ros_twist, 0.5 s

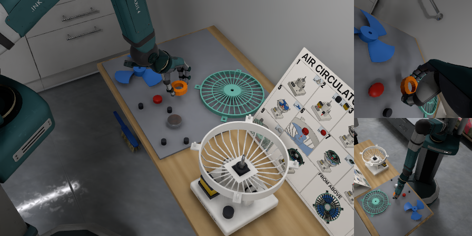R 549 -189 68, -1 -22 -98, 100 -10 1, 48, tips 15 16 124, 21 79 126, 4 79 125. Base. Camera -249 -594 926, 59 30 -75, 45 -89 -1

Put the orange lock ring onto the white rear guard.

twist: {linear: {x: -0.118, y: -0.145, z: 0.123}, angular: {x: -0.02, y: 0.00, z: -0.35}}
gripper: {position: 0.032}
thumb: {thumb_x: 0.000, thumb_y: 0.015, thumb_z: -0.003}
index: {index_x: -0.001, index_y: -0.012, index_z: -0.002}
middle: {middle_x: 0.000, middle_y: -0.006, middle_z: 0.000}
cmd_vel: {linear: {x: 0.000, y: 0.000}, angular: {z: 0.000}}
